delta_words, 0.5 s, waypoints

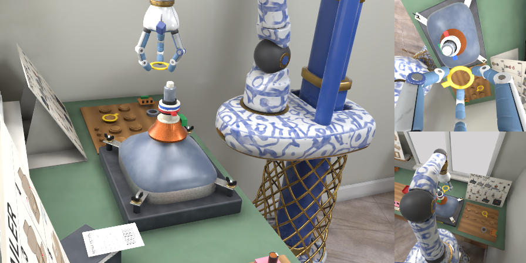R -66 383 1109, 1 100 0, -89 0 45, 49, tips 0 -32 147, 29 16 147, -28 17 147. Base. Camera 711, 4 46 89, 100 -8 0

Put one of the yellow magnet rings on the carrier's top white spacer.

R right 30 down 16 near 46 cw 9 close 15t500504499i494497498m505497499 B500500500
